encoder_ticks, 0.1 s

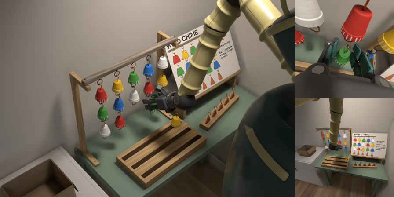R joints 114 7 18 111 6 51 -23, 806 -88 204, 81 12 -58, 15 -99 -1, 44. Torso joints 826. Camera -308 685 1403, 63 -42 -66, -55 -83 1
3341,2124,2248,3316,2119,2628,1786,44,826

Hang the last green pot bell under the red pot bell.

3339,2123,2247,3311,2118,2627,1785,34,826
